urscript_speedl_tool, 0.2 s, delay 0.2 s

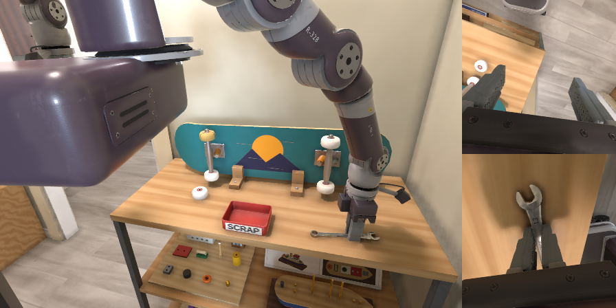R 292 482 516, -2 100 0, -13 -1 -99, 14. L -398 144 617, 0 100 0, -99 0 13, 94. Base. Camera 495, -3 41 91, 100 6 0

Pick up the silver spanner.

speedl(in_tool([-0.083, -0.040, -0.092, 0.00, 0.00, -0.04]), a=5) # right
rq_move(255) # right
speedl(in_tool([0.000, 0.000, 0.000, 0.00, 0.00, 0.00]), a=5) # left
rq_move(0) # left
set_base([0.000, 0.000, 0.00])
